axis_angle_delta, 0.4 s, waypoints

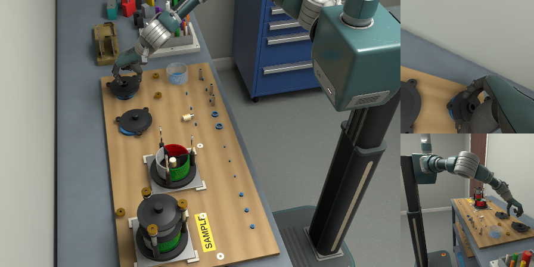R 606 -389 100, 1 -2 -100, 93 -38 2, 42, tips 15 18 124, 24 76 126, 7 75 125, -10 40 66, -22 39 59. Base. Camera 627 813 1088, -15 -67 -73, -97 22 0

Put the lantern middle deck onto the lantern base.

position: 1.9 -5.4 -2.1; rotation: 0.08 0.06 -1.00 10.9; gripper: 4.2; thumb: 0.0 0.0 0.0; index: 0.0 0.0 0.0; middle: 0.0 0.0 0.0; ring: 0.0 0.0 0.0; little: 0.1 0.0 -0.1
base: -0.1 0.1 0.0
